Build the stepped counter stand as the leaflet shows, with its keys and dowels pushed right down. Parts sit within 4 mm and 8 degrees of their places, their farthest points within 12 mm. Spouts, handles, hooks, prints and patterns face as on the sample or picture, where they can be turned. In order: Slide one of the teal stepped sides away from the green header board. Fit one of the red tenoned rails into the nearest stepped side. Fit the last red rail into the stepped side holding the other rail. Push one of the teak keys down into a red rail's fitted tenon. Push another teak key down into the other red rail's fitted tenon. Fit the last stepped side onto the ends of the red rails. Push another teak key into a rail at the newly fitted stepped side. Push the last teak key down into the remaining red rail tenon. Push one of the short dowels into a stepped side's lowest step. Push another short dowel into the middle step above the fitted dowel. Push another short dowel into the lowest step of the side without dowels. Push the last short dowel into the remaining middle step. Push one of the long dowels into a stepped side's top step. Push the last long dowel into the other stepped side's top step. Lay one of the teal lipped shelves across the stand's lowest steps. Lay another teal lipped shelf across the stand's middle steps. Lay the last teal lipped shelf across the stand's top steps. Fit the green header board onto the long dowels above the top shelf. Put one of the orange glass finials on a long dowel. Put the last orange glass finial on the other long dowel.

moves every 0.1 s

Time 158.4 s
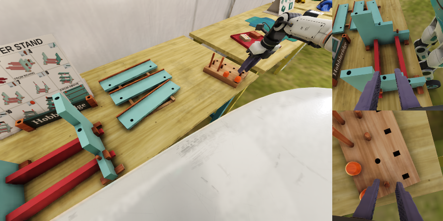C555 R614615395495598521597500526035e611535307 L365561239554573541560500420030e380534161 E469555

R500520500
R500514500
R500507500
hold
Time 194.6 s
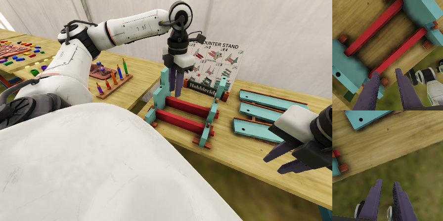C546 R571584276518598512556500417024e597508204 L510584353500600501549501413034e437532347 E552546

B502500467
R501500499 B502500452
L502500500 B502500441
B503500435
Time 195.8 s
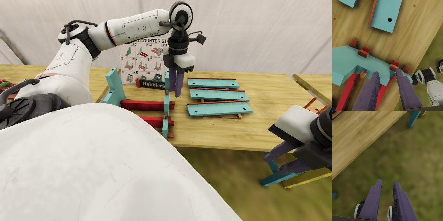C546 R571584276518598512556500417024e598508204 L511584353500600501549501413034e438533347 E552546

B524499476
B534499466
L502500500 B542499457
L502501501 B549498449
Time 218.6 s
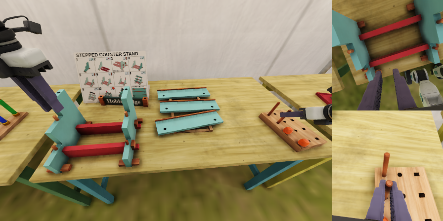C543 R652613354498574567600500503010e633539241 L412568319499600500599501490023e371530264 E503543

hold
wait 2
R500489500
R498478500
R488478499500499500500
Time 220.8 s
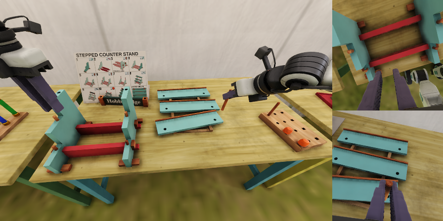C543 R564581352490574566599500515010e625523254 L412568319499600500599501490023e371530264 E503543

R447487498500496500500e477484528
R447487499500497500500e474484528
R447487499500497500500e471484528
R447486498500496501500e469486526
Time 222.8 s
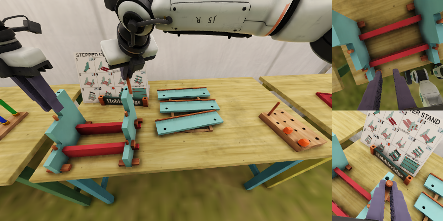C543 R464556351462574555583500556010e560507288 L412567319499600500599501490023e371530264 E503543

hold
R499500502
R494501509
R489502517
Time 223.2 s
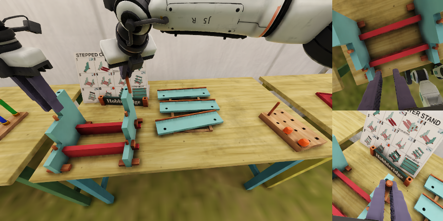C543 R462556354462574555583500556010e558508289 L412567319499600500599501490023e371530264 E503543

R485502522
R484502524
R485504522
R488505517
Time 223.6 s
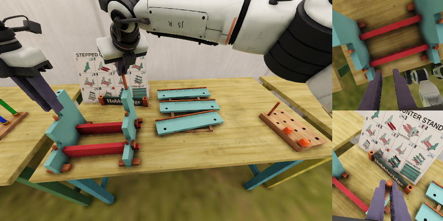C543 R456558363462575555583500556010e548513290 L412567319499600500599501490023e371530264 E503543

R494508509
R498511504
R500513501 L500500500
R500515500
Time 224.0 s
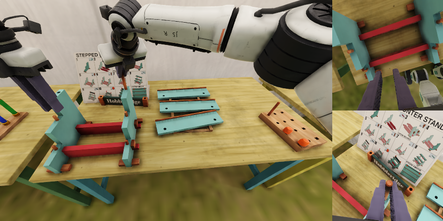C543 R455562365462574556583500556010e545515291 L412567319499600500599501490023e371530264 E503543

R500517500
R500518500
R500514500
hold
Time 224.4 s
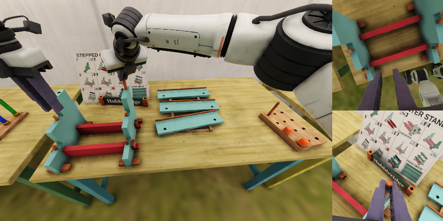C543 R455565365462573556583500556010e546517292 L412567319499600500599501490023e371530264 E503543

hold
hold
R500505501
R500501500499500499512
R500500500
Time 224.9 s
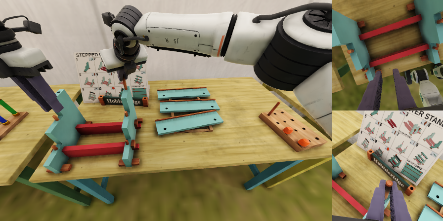C543 R455565365462574556583500556010e546517291 L412567319499600500599501490023e371530264 E503543

R500499500
hold
hold
hold
R505493492
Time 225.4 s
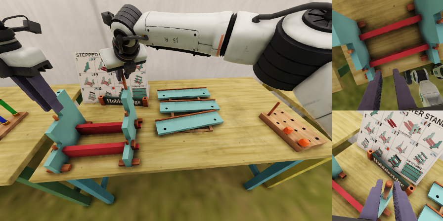C543 R455565365463574556583500556022e546517291 L412567319499600500599501490023e371530264 E503543

R512486484
R517484482500501500500
R521489484499502500512
R531499491499503499500
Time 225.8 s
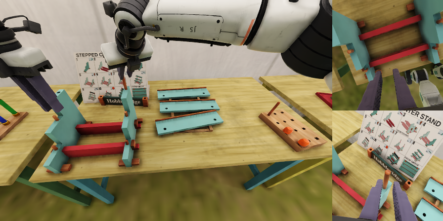C543 R462559358463574556584500555022e555511290 L412567319499600500599501490023e371530264 E503543

R543508498499504499500
R551513501499504499500e542498497
R554514501498504499500e543498494
R554514501498505499500e542502493
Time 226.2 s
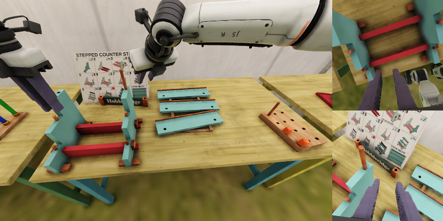C543 R483564357468575558587500549034e573509288 L412568319499600500599501490023e371530264 E503543

R553515501499506499500e541505491
R554515502499506499500e540506489
R554514502498505499500e539507487
R555514501498506499500e537507485
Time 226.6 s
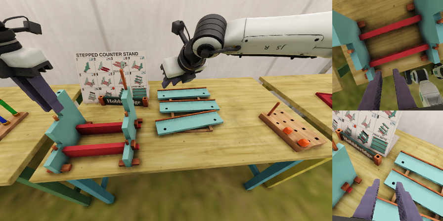C543 R506570357473576559591500542034e591512283 L412568319499600500599501490023e371530264 E503543

R554514501499506499500e535508483
R554514502499506499500e534510482
R554514502498506499500e532510481
R555514501498507500500e529509480
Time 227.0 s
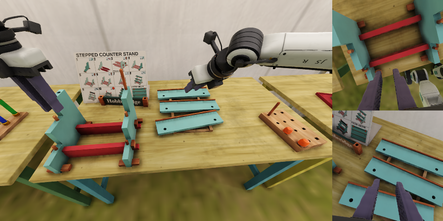C543 R530576358479577560594500534034e606516275 L412568319499600500599501490023e371530264 E503543

R555513501499507500500e528510478
R554512501499507499500e525509478
R555513501498508499500
R555512501498509499500
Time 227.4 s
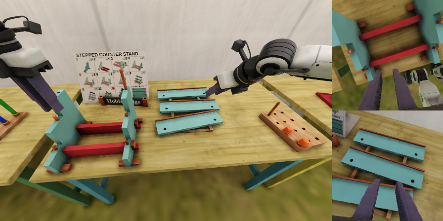C543 R555581357485578560597500523034e618521265 L412568319499600500599501490023e371530264 E503543

R555513501498509499500
R555512501498509499500
R556512501498510499500e513506482
R556512501498512500500e511504483
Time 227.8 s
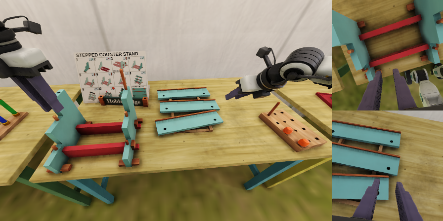C543 R579587357495580559600500509034e625525256 L412568319499600500599501490023e371530264 E503543

R556511501498513500500
R556513500497515500500
R555514501497516500500
R555515503497515499500
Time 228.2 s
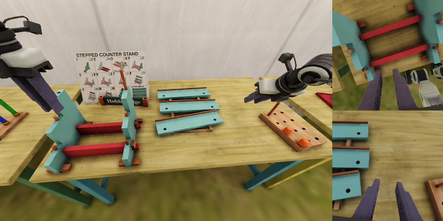C543 R604593357506583556599501487034e628529251 L412568319499600500599501490023e371530264 E503543

R554516505498512499500
R553515505498508500500e501504499
R554514505499506500500e500502501
R553513506500505500500
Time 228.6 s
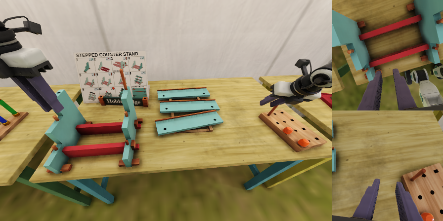C543 R628599359514584552596500474034e628531251 L412568319499600500599501490023e371530264 E503543

R550513505500504500500
R541509504
R530505503500502499500
R515502501
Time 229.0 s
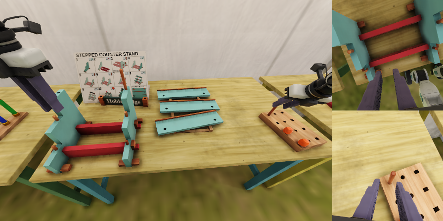C543 R646604360516585551595500470034e628534252 L412568319499600500599501490023e371530264 E503543

R504501500
hold
R500500500500500500500
hold
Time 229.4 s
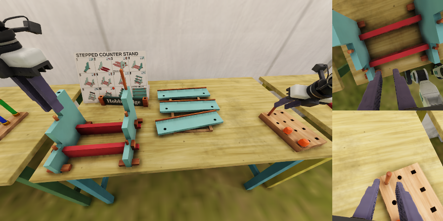C543 R647604360517585551595500469034e628534252 L412568319499600500599501490023e371530264 E503543

hold
R501506505
R502512510
R504517514
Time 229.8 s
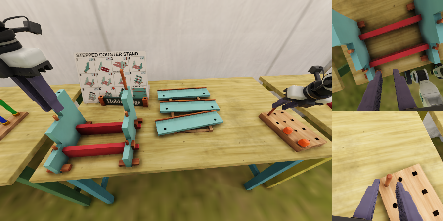C543 R648607363516585551595500469034e627535255 L412568319499600500599501490023e371530264 E503543

R505519516
R504516513
R503511509
R502505505
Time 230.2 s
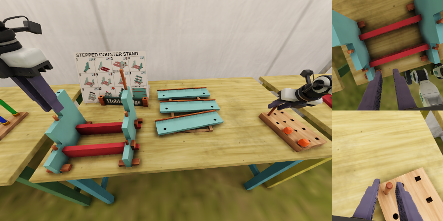C543 R649614368516585550595500469034e622539262 L412568319499600500599501490023e371530264 E503543

hold
R500500500
R500500500500500500466
hold
hold
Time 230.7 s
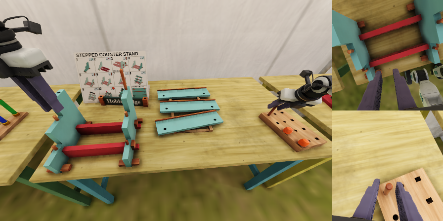C543 R650614368516585551595500469033e622539263 L412568319499600500599501490023e371530264 E503543

hold
hold
hold
hold
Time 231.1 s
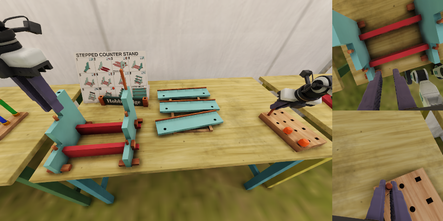C543 R650614368516585551595500469010e622539263 L412568319499600500599501490023e371530264 E503543

hold
hold
hold
hold
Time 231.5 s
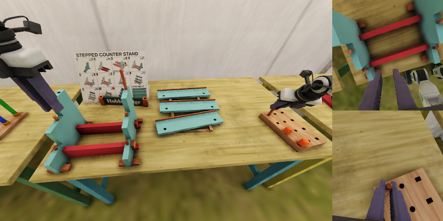C543 R650614368516585551595500469010e622539263 L412568319499600500599501490023e371530264 E503543

R501500500
hold
hold
hold
R500489500
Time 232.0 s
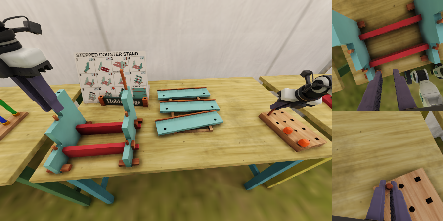C543 R650614368516585551595500469010e622539263 L412568319499600500599501490023e371530264 E503543

R498479500
R489477500
R478482499
R465484499500499500500
